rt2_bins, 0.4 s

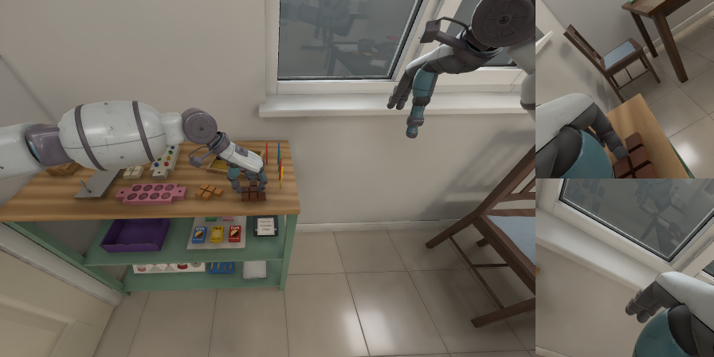R 748 -235 280, 0 0 -100, 100 0 0, 119, tips 21 -14 152, 30 130 154, 6 130 155. L 664 150 33, 1 0 -100, -25 97 0, 26, tips 22 -25 153, 23 -90 154, 9 -54 87. Base. Camera 232 14 520, 70 12 -70, 17 -99 0

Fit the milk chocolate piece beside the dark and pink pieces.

0 128 128 128 128 128 128 0 128 128 128 128 128 128 128 128 128 154 158 164 130 128 113 230 128 128 128 128 129 128 128 128 124 128 128 128
